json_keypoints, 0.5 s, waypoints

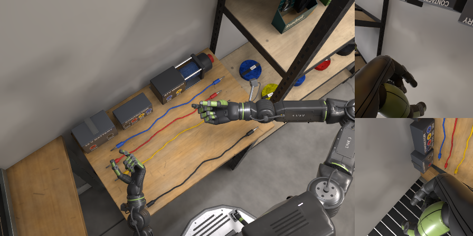R 499 -119 317, 44 73 52, 42 35 -84, 18, tips 15 23 125, 16 69 125, 6 43 74, -10 40 66, -21 39 59. L 527 196 233, 82 18 54, -33 92 20, 17, tips 15 -24 124, 15 -69 126, 6 -44 74, -10 -40 66, -22 -39 59. Base. Camera 175 210 1408, 28 -21 -94, -58 -81 1
{"right": {"points": [446.8, -206.5, 254.6, 491.4, -125.3, 333.2, 507.4, -112.1, 301.2], "thumb": [15.0, 23.3, 124.6], "index": [15.6, 69.3, 125.2], "middle": [6.2, 43.4, 74.4], "ring": [-9.7, 40.4, 66.0], "little": [-21.4, 39.0, 59.5]}, "left": {"points": [428.5, 174.1, 168.6, 521.1, 212.9, 237.0, 533.4, 178.2, 229.7], "thumb": [15.1, -23.9, 124.3], "index": [15.5, -69.2, 125.7], "middle": [6.1, -43.6, 74.4], "ring": [-9.7, -40.3, 65.6], "little": [-21.6, -39.3, 59.4]}, "base": [0.0, 0.0, 0.000]}

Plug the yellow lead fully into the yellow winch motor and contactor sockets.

{"right": {"points": [420.4, -173.8, 179.6, 503.0, -152.5, 266.1, 514.6, -127.1, 240.5], "thumb": [15.1, 23.6, 124.3], "index": [15.4, 69.6, 125.2], "middle": [6.1, 43.3, 74.2], "ring": [-9.8, 40.5, 65.3], "little": [-21.3, 39.0, 59.6]}, "left": {"points": [413.0, 162.8, 165.8, 522.0, 211.4, 187.9, 532.2, 175.6, 185.0], "thumb": [15.2, -24.0, 124.4], "index": [15.3, -69.6, 125.7], "middle": [6.1, -43.5, 74.5], "ring": [-9.7, -40.4, 64.8], "little": [-21.4, -39.3, 59.5]}, "base": [-0.1, -0.1, 0.000]}
